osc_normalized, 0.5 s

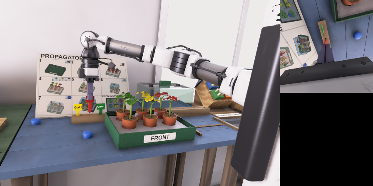R 698 428 109, -1 0 -100, -97 -23 1, 2. Base. Camera -63 356 301, 96 -17 -21, -16 -98 8

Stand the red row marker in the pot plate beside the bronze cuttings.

[-0.131, -0.286, 0.582, 0.000, 0.000, 0.000, 1.00, 0.000, 0.000, 0.000]
